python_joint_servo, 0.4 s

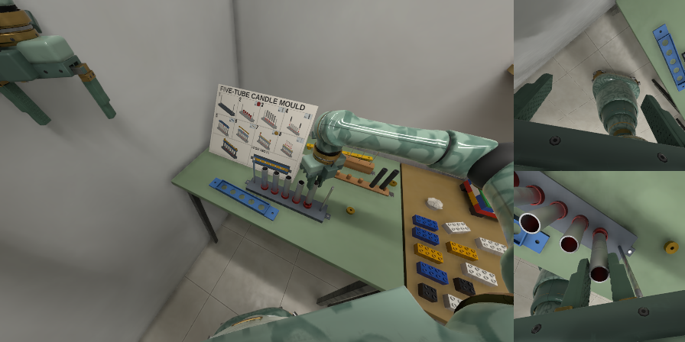R joints 76 56 -78 113 114 -110 85, 432 -267 943, -2 -2 -100, 10 -99 1, 22. L joints 123 41 -97 80 155 -131 87, 523 272 1201, 0 1 -100, 0 -100 -1, 110. Torso joints 344. Base. Camera 141 -16 1379, 66 -14 -74, -21 -98 0
right.servo_j([1.334, 0.980, -1.368, 1.968, 1.984, -1.928, 1.492])
right.gripper.move(0.022)
left.servo_j([2.147, 0.721, -1.695, 1.392, 2.706, -2.284, 1.518])
left.gripper.move(0.110)
torso.move(0.344)
base.move(0.000, 0.000, 0.000)

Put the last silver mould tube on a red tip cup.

right.servo_j([1.270, 0.972, -1.371, 1.948, 1.900, -1.870, 1.454])
right.gripper.move(0.013)
left.servo_j([2.146, 0.719, -1.695, 1.390, 2.706, -2.284, 1.517])
